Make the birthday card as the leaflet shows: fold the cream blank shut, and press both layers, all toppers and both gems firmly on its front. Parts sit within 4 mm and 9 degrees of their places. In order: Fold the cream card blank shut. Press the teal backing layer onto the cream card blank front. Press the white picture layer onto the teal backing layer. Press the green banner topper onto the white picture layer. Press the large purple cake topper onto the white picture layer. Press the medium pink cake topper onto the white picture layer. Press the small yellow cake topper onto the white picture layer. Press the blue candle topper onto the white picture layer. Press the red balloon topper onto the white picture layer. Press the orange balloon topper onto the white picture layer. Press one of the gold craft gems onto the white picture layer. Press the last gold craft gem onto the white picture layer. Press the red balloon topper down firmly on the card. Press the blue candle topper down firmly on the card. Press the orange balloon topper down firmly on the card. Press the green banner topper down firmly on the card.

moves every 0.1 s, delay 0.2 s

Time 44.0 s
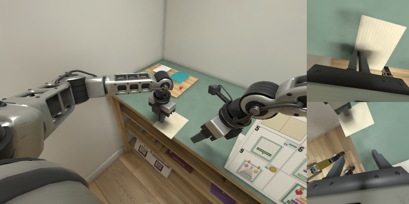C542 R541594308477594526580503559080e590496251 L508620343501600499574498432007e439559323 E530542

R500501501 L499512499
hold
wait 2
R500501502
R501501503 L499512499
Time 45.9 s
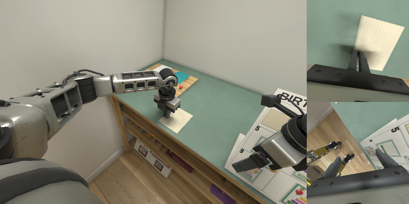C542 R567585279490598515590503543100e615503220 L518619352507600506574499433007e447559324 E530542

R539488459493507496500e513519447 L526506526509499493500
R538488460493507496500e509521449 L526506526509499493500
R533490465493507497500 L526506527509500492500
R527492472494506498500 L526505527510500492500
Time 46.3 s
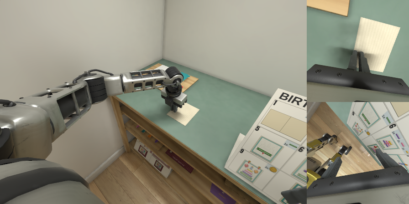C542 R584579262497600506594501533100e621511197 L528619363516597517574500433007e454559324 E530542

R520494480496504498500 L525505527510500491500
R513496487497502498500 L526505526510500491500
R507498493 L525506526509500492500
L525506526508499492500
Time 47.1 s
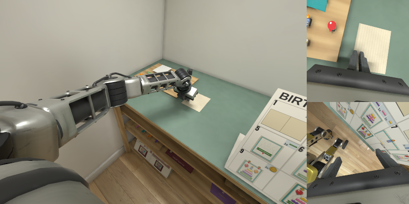C542 R593576252500600500596500526100e621516185 L549618384536584540575500434007e471560321 E530542

L505505506
L502503503
L500501502
L500498501
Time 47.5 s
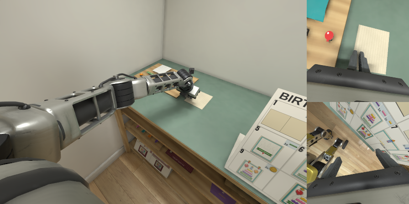C542 R593576252500600500596500526100e621516185 L552618386538582543575500433007e474560320 E530542

L500491501
L500484498500500500540
L498485487499500501540
L496489474497500503540
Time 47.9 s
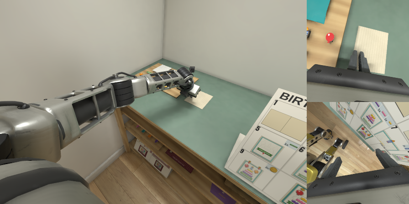C542 R593576252500600500596500526100e621516185 L552614386538582543575500434011e473559321 E530542

L494490461495500504540
L494488452494500505540
L493488448493500506529
L493487448493500506500
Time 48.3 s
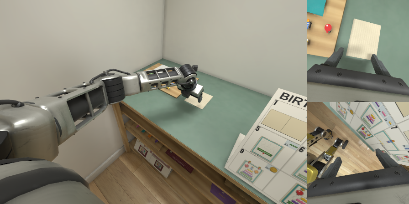C542 R593576252500600500596500527100e621516185 L550609371534586538575500434091e464558323 E530542

L493487448493500506500
L493487447493500506500
L493486447493500507500
L493486448493500507500
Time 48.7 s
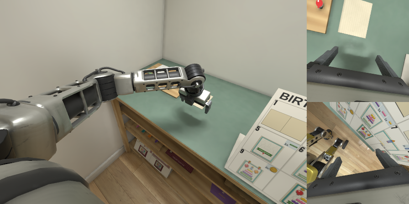C542 R593576252500600500596500526100e621516185 L547604349526592529575500434110e461557324 E530542

L494487447493500506500
L494487447493500506500
L493486447493500506500
L493485447492500506500
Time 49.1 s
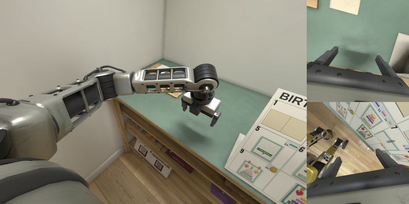C542 R593576252500600500596500526100e621516185 L544598327518596521575501434110e463556324 E530542

L494485447492501506500e516490500
L494485447493501506500e519477502
L493486447493500507500e520474502
L493486448493500506500e523473499
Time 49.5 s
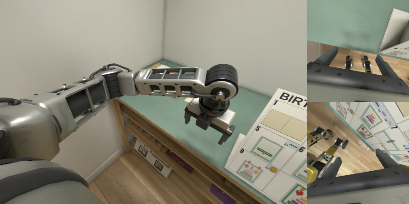C542 R593576252500600500596500526100e621516185 L541591302509599510575500433110e470551324 E530542

L494488454494500505500e520478498
L495490463495500505500e518480497
L497493473495500504500e512486498
L498495482
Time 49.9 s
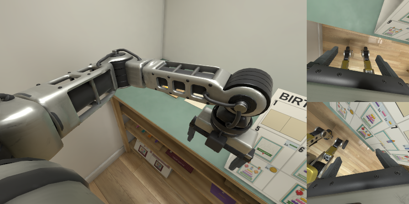C542 R593576252500600500596500526100e621516185 L538587285502600503575501433110e478542324 E530542

L499498490498500501500
hold
hold
L500500500
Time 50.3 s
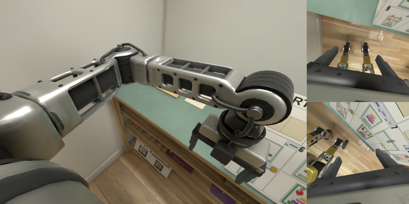C542 R593576252500600500596500527100e621516185 L538585280500600500575500434110e481540323 E530542

hold
hold
R500500499 L500500499
hold
R500499499
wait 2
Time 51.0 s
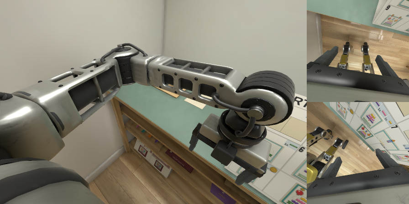C542 R593576251500600500596500526100e621516185 L538585280500600500575500434110e481540323 E530542

hold
B499500502
B496500510
B491500521
R499500500 B485500533
B481499544
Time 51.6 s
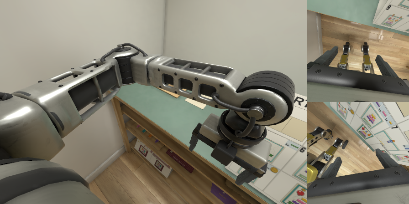C542 R593576251500600500596500527100e621516185 L538585280500600500575500434110e479540322 E530542

R499500500 L499500500 B477499554
L499500500 B474498562
B470498568
B468498573
